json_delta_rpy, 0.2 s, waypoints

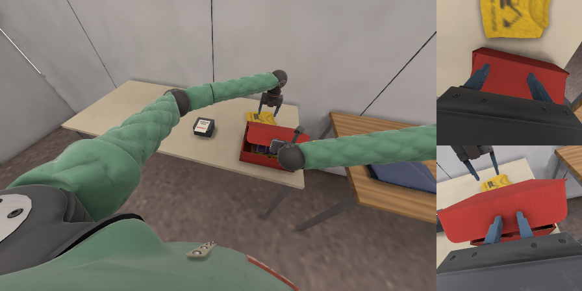R 654 -121 220, 84 1 -54, 1 -100 0, 32. L 914 -46 178, 4 0 -100, 4 -100 0, 80. Base. Head 17 49. Camera 140 21 716, 62 20 -76, 29 -96 0

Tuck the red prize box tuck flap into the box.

{"right": {"position": {"x": 0.6, "y": -0.5, "z": -0.7}, "rotation": {"roll": -0.1, "pitch": 0.0, "yaw": 0.0}}, "left": {"position": {"x": 15.7, "y": -30.9, "z": -17.1}, "rotation": {"roll": -0.1, "pitch": 4.2, "yaw": 0.5}}, "base": {"forward": 0.0, "left": -0.1, "turn_left": 0.0}, "head": {"pan": -0.1, "tilt": 0.0}}
